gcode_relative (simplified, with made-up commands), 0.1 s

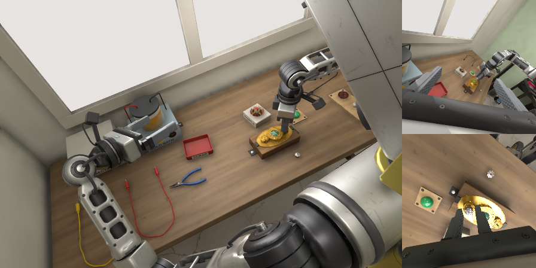R 395 -117 74, 0 0 -100, -63 78 0, 25. L 457 262 288, 30 -93 -21, -87 -36 34, 110. Base. Camera 4 308 737, 61 -20 -77, -49 -86 -16

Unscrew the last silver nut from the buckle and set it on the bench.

T1 G91 G1 X-0.2 Y-0.1 Z-0.7 A-0.1 B0.4 C-13.0 S25.0
